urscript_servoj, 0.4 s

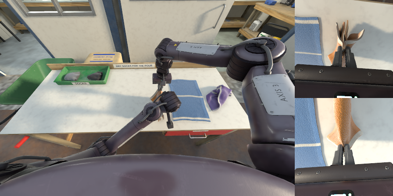R joints 100 15 -112 71 -74 15 145, 569 -87 973, 0 0 -100, -3 100 0, 4. L joints 19 -3 -53 108 -9 -111 63, 405 -85 971, 33 2 -94, -3 100 1, 7. Torso joints 783. Base. Head 0 54. Camera 129 -1 1484, 58 0 -81, 0 -100 0
servoj([1.7403, 0.2570, -1.9589, 1.2376, -1.2902, 0.2617, 2.5278]) # right
rq_move(245) # right
servoj([0.3266, -0.0534, -0.9298, 1.8834, -0.1569, -1.9333, 1.1051]) # left
rq_move(238) # left
set_torso([0.783])
set_base([0.000, 0.000, 0.0000])
set_head([-0.0009, 0.9485])

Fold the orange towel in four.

servoj([1.7319, 0.1852, -1.9419, 1.1874, -1.3057, 0.2680, 2.5504]) # right
servoj([0.2932, 0.0050, -0.8989, 1.9657, -0.1273, -1.9452, 1.0428]) # left
rq_move(243) # left
